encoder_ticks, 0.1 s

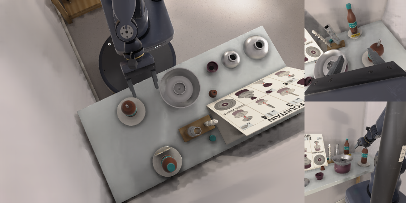R joints 15 -7 136 85 13 80, 396 -38 1059, 78 2 -63, 8 -99 7, 76. Torso joints 520. Camera 567 -68 1871, -15 5 -99, 30 95 0
2217,1968,3594,3011,2192,2962,76,520

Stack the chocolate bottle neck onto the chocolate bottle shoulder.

2026,1977,3588,3105,2063,3008,76,520
